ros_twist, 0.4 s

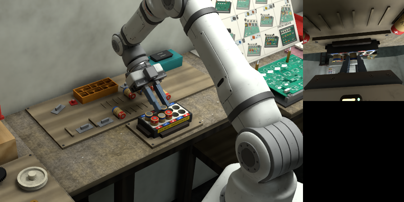R 435 -225 54, -77 29 -57, -36 -93 1, 21. Camera -92 792 848, 40 -72 -56, -86 -51 5

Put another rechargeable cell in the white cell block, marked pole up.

twist: {linear: {x: 0.000, y: -0.001, z: -0.006}, angular: {x: 0.00, y: 0.00, z: 0.00}}
gripper: {position: 0.036}
